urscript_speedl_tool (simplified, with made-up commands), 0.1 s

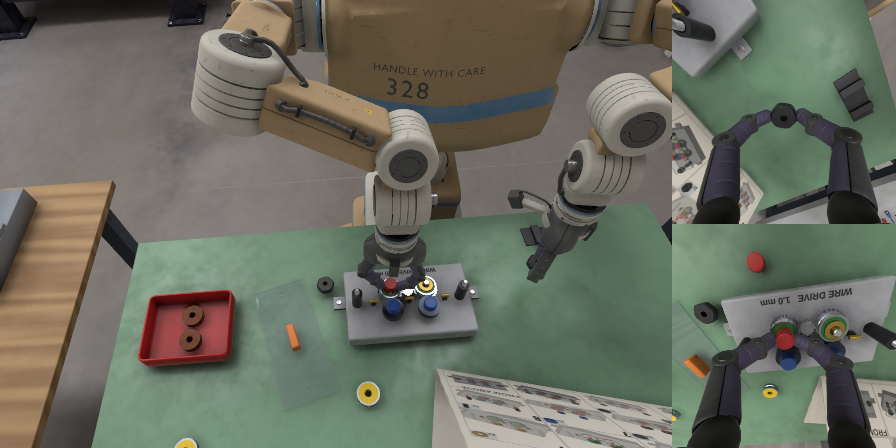R 62 663 329, 0 100 0, 99 0 -11, 16, tips 0 -16 146, 0 17 146. L 310 643 353, 0 100 0, 50 0 86, 25, tips 0 21 146, 0 -21 147. Base. Camera 731, -4 82 56, 100 5 0

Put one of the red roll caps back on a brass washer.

right: speedl(in_tool([0.000, 0.000, 0.000, 0.00, 0.00, 0.00]), a=5)
right: rq_move(249)
right: set_thumb([0.000, -0.047, 0.022])
right: set_index([0.000, 0.062, 0.032])
left: speedl(in_tool([0.003, 0.002, -0.002, 0.00, 0.00, 0.00]), a=5)
left: rq_move(234)
left: set_thumb([0.000, 0.000, 0.000])
left: set_index([0.000, 0.000, 0.000])
set_base([0.000, 0.000, 0.00])
